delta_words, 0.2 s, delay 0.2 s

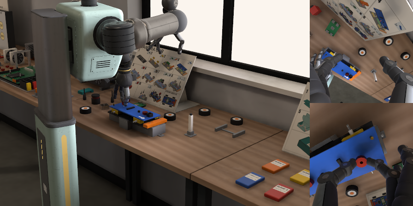R -143 747 2169, -2 100 5, -35 -6 93, 16, tips 0 -18 144, 23 78 145, 0 16 146, -23 77 145. L 72 541 2323, 1 100 0, 99 -1 -14, 76, tips 0 47 144, 23 -103 129, 0 -46 146, -23 -103 129. Base. Camera 1623, 0 33 94, 100 0 0

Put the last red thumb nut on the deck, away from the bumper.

R left 1 down 5 tipaway 0 close 15t500530483i500500500m500456470r500501500 L right 0 open 1t500500500i500500500m500500500r500500500 B500500500
